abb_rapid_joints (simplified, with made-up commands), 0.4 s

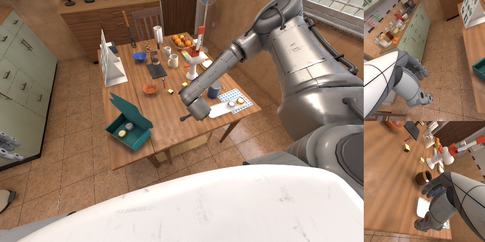R joints 89 45 -116 122 -140 82 -66, 492 -225 162, -2 -32 -95, 99 -14 2, 66, tips 12 10 134, 25 92 135, 7 93 135, -11 43 71. L joints 91 122 -90 144 -114 74 -94, 361 440 387, 0 -1 -100, -77 -64 1, 43, tips 14 -21 134, 25 -80 135, 7 -80 135, -11 -81 132. Torso joints 823. Base. Head -15 58. Camera 121 -16 747, 51 -14 -85, -26 -97 0
T_ROB_R: MoveAbsJ [89.3,45.0,-116.1,122.0,-139.9,82.2,-66.0], v10, fine, tool0;
T_ROB_R: g_MoveTo 66.4;
T_ROB_R: Set_thumb [11.9,9.7,133.8];
T_ROB_R: Set_index [25.5,91.9,135.2];
T_ROB_R: Set_middle [7.0,92.6,135.5];
T_ROB_R: Set_ring [-10.7,43.2,71.2];
T_ROB_L: MoveAbsJ [90.6,122.3,-90.1,143.7,-113.5,73.8,-93.9], v10, fine, tool0;
T_ROB_L: g_MoveTo 43.1;
T_ROB_L: Set_thumb [13.7,-21.1,133.9];
T_ROB_L: Set_index [25.0,-80.4,135.4];
T_ROB_L: Set_middle [6.5,-80.4,135.1];
T_ROB_L: Set_ring [-11.1,-81.4,131.6];
Set_torso [822.9];
Set_base [0.0,0.0,0.0];
Set_head [-14.9,58.2];

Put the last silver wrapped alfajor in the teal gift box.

T_ROB_R: MoveAbsJ [87.2,56.6,-119.1,113.9,-141.0,74.2,-72.2], v300, fine, tool0;
T_ROB_R: g_MoveTo 66.2;
T_ROB_R: Set_thumb [11.9,9.3,133.7];
T_ROB_R: Set_index [25.5,91.8,135.2];
T_ROB_R: Set_middle [6.9,92.7,135.5];
T_ROB_R: Set_ring [-10.7,43.1,71.2];
T_ROB_L: MoveAbsJ [90.7,122.3,-90.0,143.6,-113.4,73.8,-94.1], v10, fine, tool0;
T_ROB_L: g_MoveTo 43.2;
T_ROB_L: Set_thumb [13.7,-21.0,133.9];
T_ROB_L: Set_index [25.0,-80.9,135.3];
T_ROB_L: Set_middle [6.4,-80.9,134.9];
T_ROB_L: Set_ring [-11.1,-81.3,131.5];
Set_torso [822.0];
Set_base [0.1,-0.2,0.0];
